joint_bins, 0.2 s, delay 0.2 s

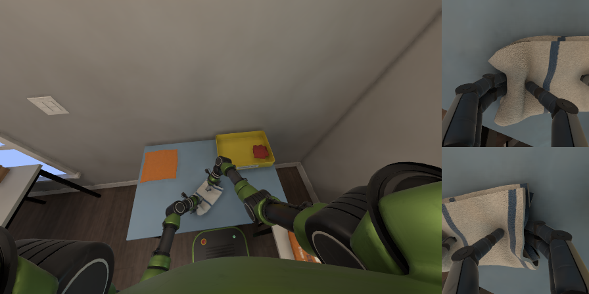R joints -19 15 53 44 -88 62, 438 -4 802, -7 9 -99, 60 -79 -11, 29, tips 0 -27 145, 12 19 147, -12 19 147. L joints -10 -23 93 47 -43 109, 330 111 802, 7 -9 -99, 60 -80 11, 30, tips 0 26 145, 12 -23 147, -12 -19 147. Torso joints 786. Base. Head -8 56. Camera 100 -10 1780, 55 -8 -83, -14 -99 0

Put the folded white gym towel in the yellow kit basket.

127 127 131 128 127 130 47 128 128 128 128 127 129 128 126 128 127 128 128 127 129 130 45 128 128 128 128 130 127 128 130 128 128 128 128 128 128 128
